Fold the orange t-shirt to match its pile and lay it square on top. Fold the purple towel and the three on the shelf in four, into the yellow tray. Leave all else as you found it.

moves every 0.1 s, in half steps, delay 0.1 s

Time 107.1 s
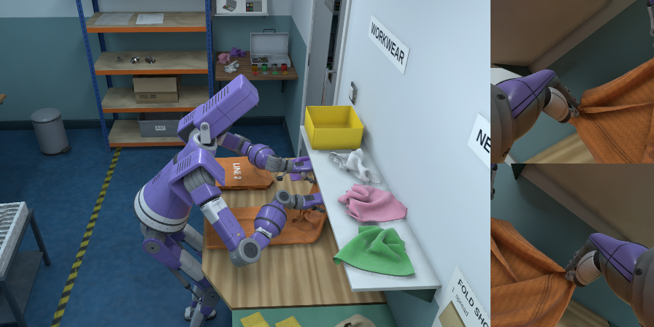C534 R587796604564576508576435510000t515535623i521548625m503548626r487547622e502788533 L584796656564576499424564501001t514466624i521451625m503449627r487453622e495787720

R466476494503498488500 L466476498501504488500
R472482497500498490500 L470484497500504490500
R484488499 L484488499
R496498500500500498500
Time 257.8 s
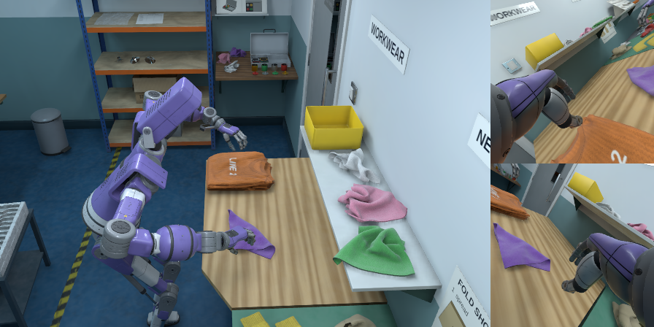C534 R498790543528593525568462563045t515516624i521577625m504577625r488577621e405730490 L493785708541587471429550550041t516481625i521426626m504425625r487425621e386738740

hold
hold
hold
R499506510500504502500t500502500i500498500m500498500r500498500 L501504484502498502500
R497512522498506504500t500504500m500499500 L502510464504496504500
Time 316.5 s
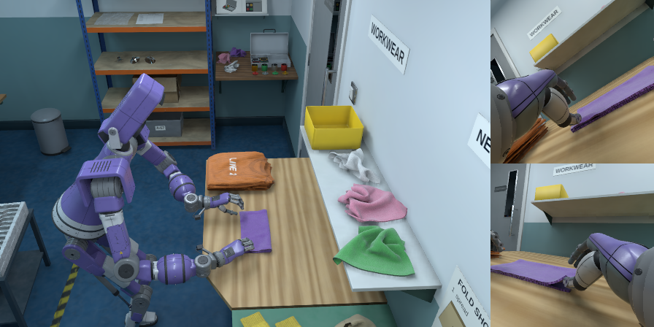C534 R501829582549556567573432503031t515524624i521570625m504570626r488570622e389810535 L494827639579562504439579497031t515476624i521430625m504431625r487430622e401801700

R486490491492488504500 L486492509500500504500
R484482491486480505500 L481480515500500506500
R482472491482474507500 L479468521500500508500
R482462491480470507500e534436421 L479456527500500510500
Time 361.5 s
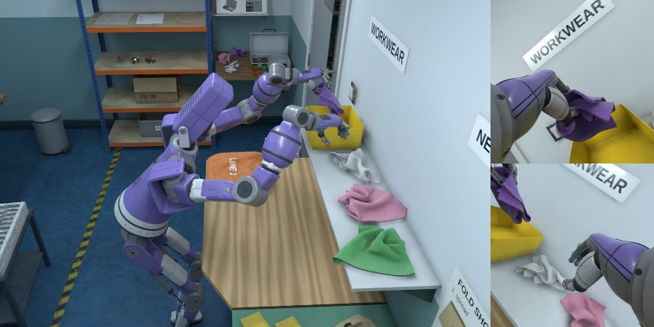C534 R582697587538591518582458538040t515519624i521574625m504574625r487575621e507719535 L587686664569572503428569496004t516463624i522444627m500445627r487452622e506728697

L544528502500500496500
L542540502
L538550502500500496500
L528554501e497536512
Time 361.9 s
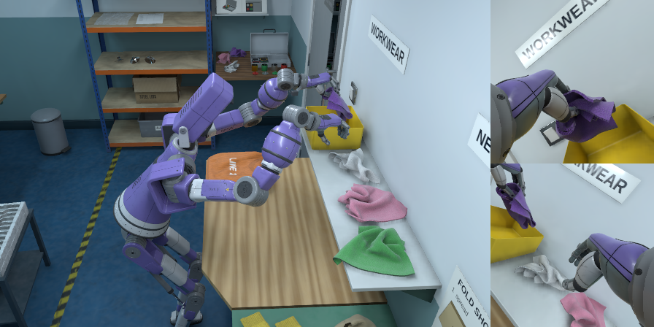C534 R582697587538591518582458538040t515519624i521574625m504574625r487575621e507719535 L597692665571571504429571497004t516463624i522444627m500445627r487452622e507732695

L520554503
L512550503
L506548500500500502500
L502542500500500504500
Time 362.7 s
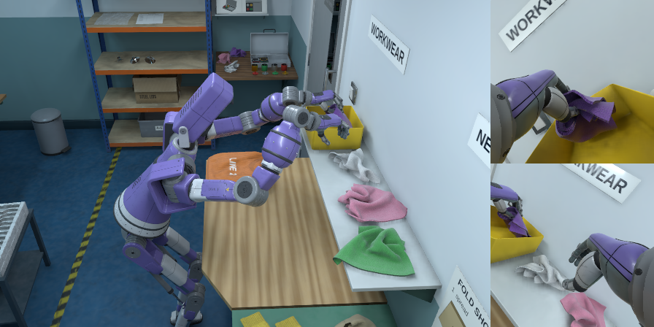C534 R582697587538591518582458538040t515519624i521574625m504574625r487575621e507719535 L602711665570571504429570497004t516463624i522444627m500445627r487452622e506744698

hold
hold
hold
hold
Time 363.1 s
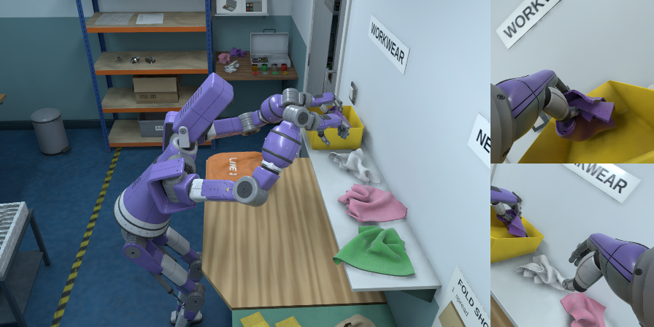C534 R582697587538591518582458538040t515519624i521574625m504574625r487575621e507719535 L602713665570572504428570497004t516463624i522444627m500445627r487452622e506745699

hold
hold
hold
hold
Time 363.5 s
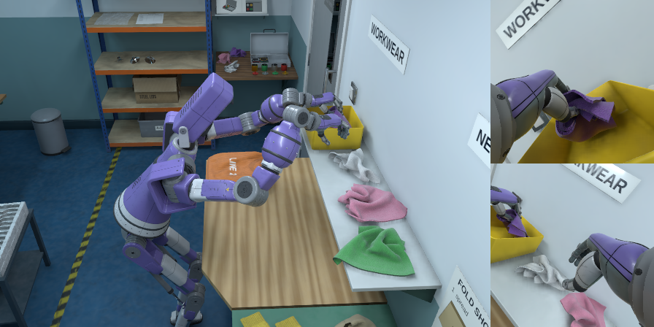C534 R582697587538591518582458538040t515519624i521574625m504574625r487575621e507719535 L602713665570572504428570497004t516463624i522444627m500445627r487452622e506745698

hold
L498506500500500504500
L496512500500500508500
L492518500500500510500
L492520500499500512500
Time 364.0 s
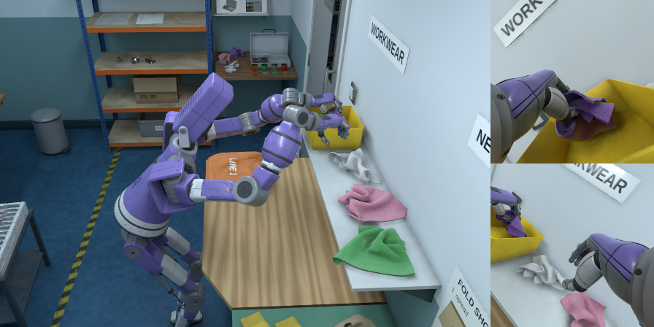C534 R582697587538591518582458538040t515519624i521574625m504574625r487575621e507719535 L602714665568573503427568497004t516463624i522444627m500445627r487452622e506745698

L490524500499500514500
L490524498499500516500
L490524500499498518500
L490522500499500520500m505516492
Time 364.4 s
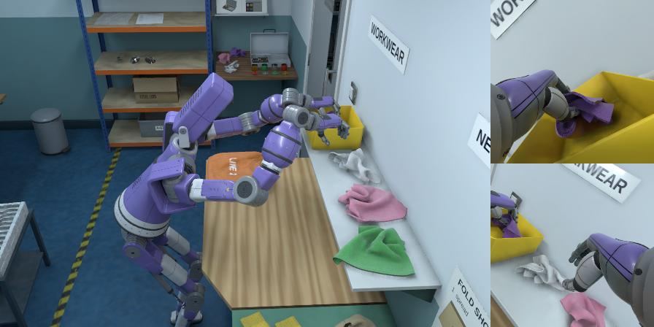C534 R582697587538591518582458538040t515519624i521574625m504574625r487575621e507719535 L599720665560580503420560496004t516464624i522444627m500446627r487452622e506745699

L490518500499500518500t505459478
L490516500499500518500
L490514500499500516500
L492514500499500514500i496530485
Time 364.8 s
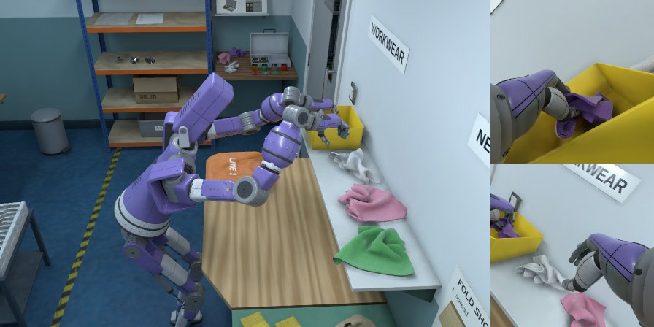C534 R582697587538591518582458538040t515519624i521574625m504574625r487575621e507719535 L597724665551586503414551496004t516464624i522445627m500446626r487452622e506743697

L494510500499500512500
L494506500500500510500t505458477
Li496530485m505516492
hold
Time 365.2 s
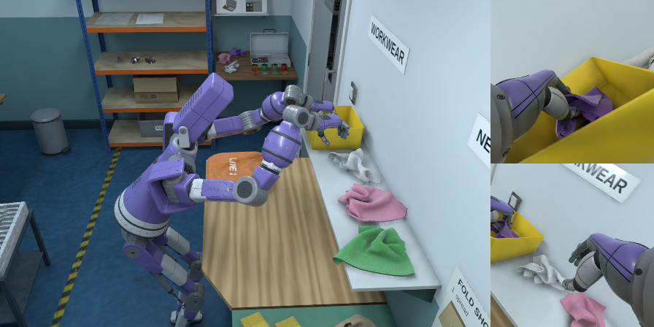C534 R582697587538591518582458538040t515519624i521574625m504574625r487575621e507719535 L595726665542591502409542496004t516465624i522445627m501447626r487452622e507742696

hold
Li496530485
L500502500500500504500
L498504500500500510500
L494506500499500514500
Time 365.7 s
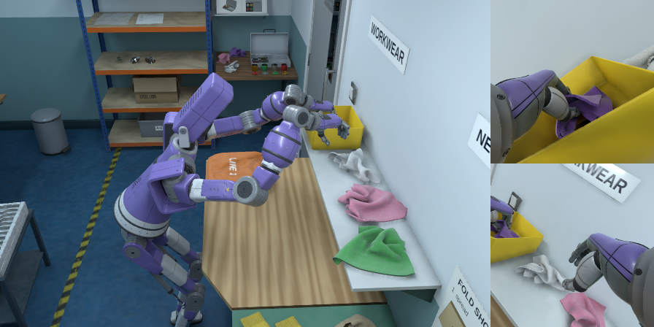C534 R582697587538591518582458538040t515519624i521574625m504574625r487575621e507719535 L595727665540592502409540496004t516465625i522446627m501447627r487452622e507741696

L492508500499500518500
L490510500499500522500t505456476
L490510500499500524500
L492512498499500522500
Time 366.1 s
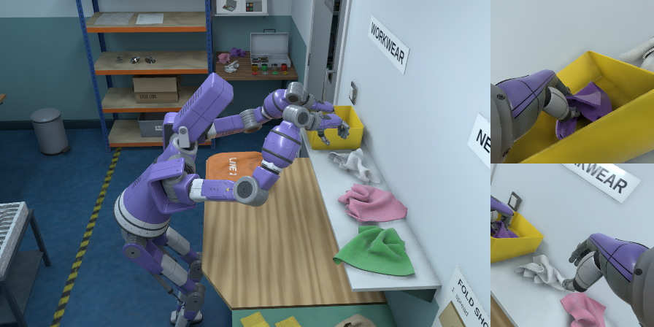C534 R582697587538591518582458538040t515519624i521574625m504574625r487575621e507719535 L593728665529596502404529495004t516465625i522446627m501448626r487452622e508738694

L494508500499498518500
L494506500499500512500m504515492
hold
Lm503516492
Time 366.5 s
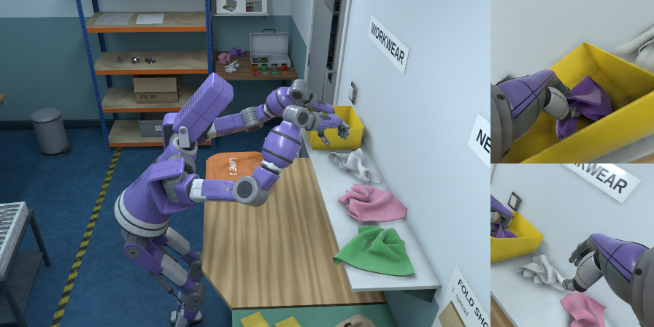C534 R582697587538591518582458538040t515519624i521574625m504574625r487575621e507719535 L591730665516599501401516495004t516466625i522446627m502448626r487452622e509735691

Lm500516491
hold
hold
L502500500500498502500t503460480i496526488m501513493r500499500
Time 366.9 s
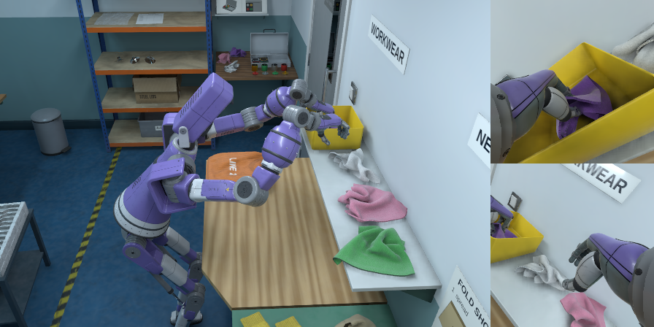C534 R582697587538591518582458538040t515519624i521574625m504574625r487575621e507719535 L591730664516599501401516495004t517466625i522446627m504448627r487452622e509735691

Lt500478491i498508496m500501496r500491501
L502498500500500504500t498501499i499491499m500487500r499484501
L502498502t498510499i499485499m500487499r500482501
L504498500500500504500t498513500i499484499m500487499r501489499
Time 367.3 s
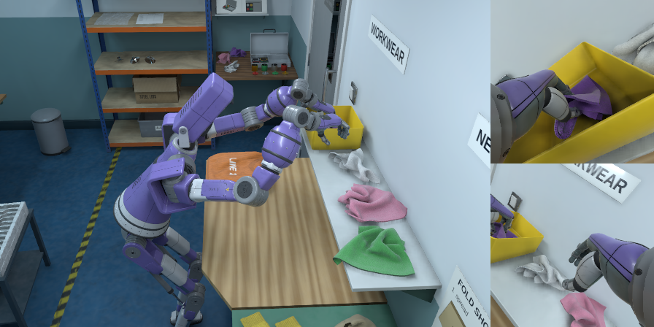C534 R582697587538591518582458538040t515519624i521574625m504574625r487575621e507719535 L591730665514599501401514495012t516466624i522440626m504439626r486441622e509734690

Lt499511500i499489498m500491499r501493499
L502498500500500504500t500504500i500498499m500497500
L502498500t500499500i500502500
L502498500500500502500i500503501m500502500r500499500
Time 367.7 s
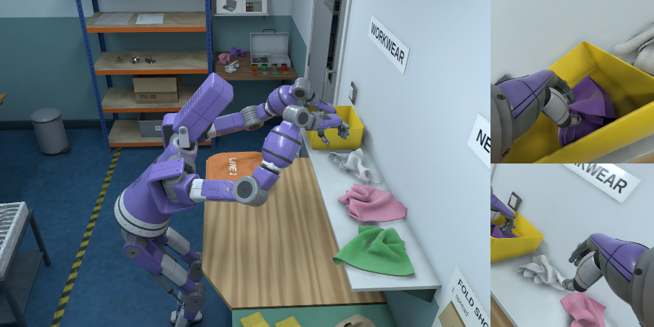C534 R582697587538591518582458538040t515519624i521574625m504574625r487575621e507719535 L591730665511599501401511495034t515478624i521428625m504429625r487431622e509732689

L502500500500500504500
L502500500
L504498500500500502500
hold
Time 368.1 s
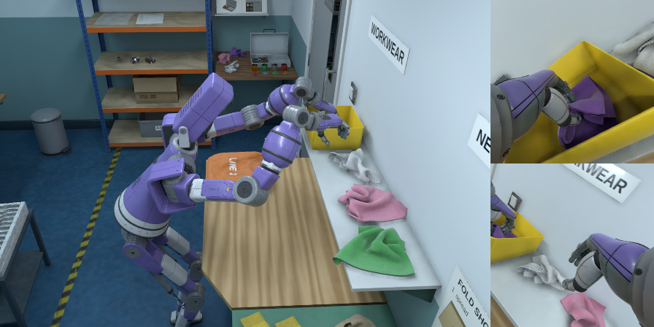C534 R582697587538591518582458538040t515519624i521574625m504574625r487575621e507719535 L592730665509600500401509495031t515476624i521431626m504431625r487430622e509730687

hold
hold
hold
hold
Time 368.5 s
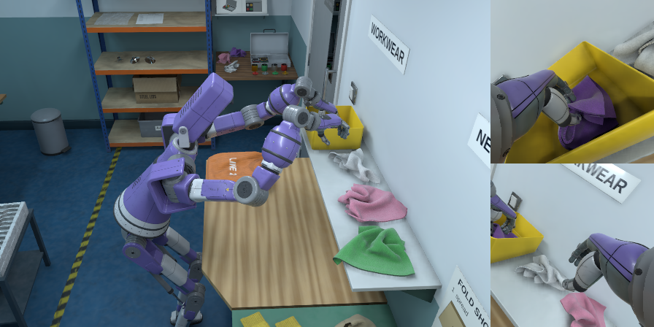C534 R582697587538591518582458538040t515519624i521574625m504574625r487575621e507719535 L592730665509600501401509495031t515476624i521431626m504431625r487430622e510730687

hold
L498496500500500504500
L496492500500500506500
L494488498500500508500
L494486500500500508500
L492480500500500508500
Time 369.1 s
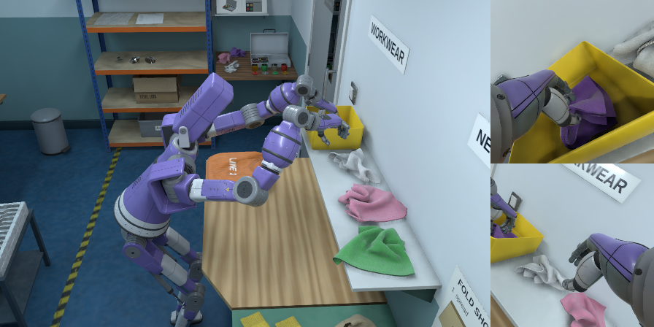C534 R582697587538591518582458538040t515519624i521574625m504574625r487575621e507719535 L591729665506600500400506495030t515476624i521431626m504431625r487430622e510727685

L490476500500500508500
L486470499
L484466499
L482462499
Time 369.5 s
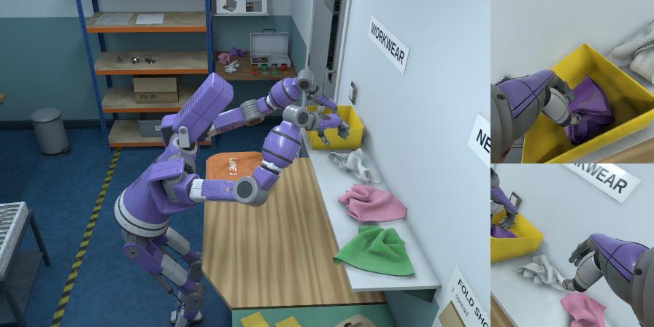C534 R582697587538591518582458538040t515519624i521574625m504574625r487575621e507719535 L589724664500600500400500495030t515476624i521431626m504431625r487430622e509721682

L484460499500500496500
L486460499500500492500
L486462499500500490500
L488464499500500490500
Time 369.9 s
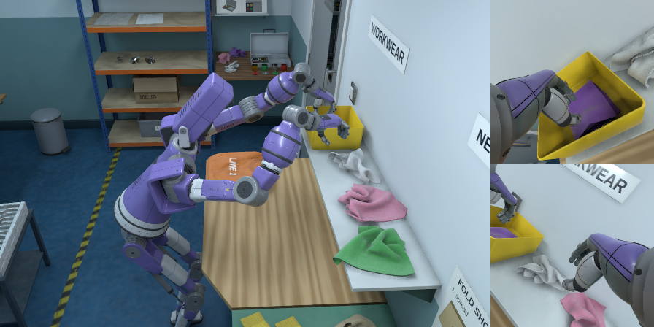C534 R582697587538591518582458538040t515519624i521574625m504574625r487575621e507719535 L586715664503600500400503495030t515476624i521431626m504431625r487430622e508718682

L490466500500500490500e493488512
L492470500500500492500
L492472500500500492500
L494478500500500494500
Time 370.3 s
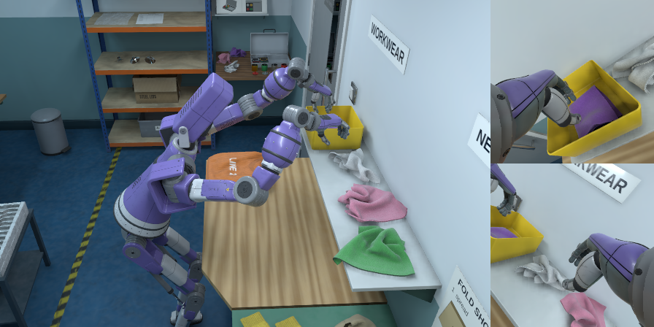C534 R582697587538591518582458538040t515519624i521574625m504574625r487575621e507719535 L584708664510599501401510495030t515476624i521431626m504431625r487430622e507715685

L496482500500500494500
L498490500
hold
hold
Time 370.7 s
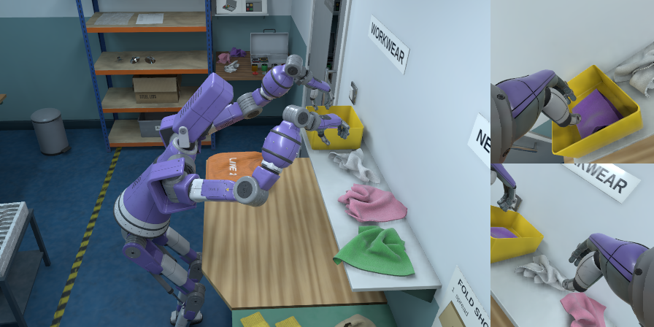C534 R582697587538591518582458538040t515519624i521574625m504574625r487575621e507719535 L583705664514599501401514495030t515476624i521431626m504431625r487430622e506715685

R496502506498498496500t500504500i500498500m500497500r500498500
R489504511495496490500t500506500i500495500m500495500r500495500
R487506515493494486500t500506500m500495500
R485508519491492484500t500505500i500495500m500495500r500495500
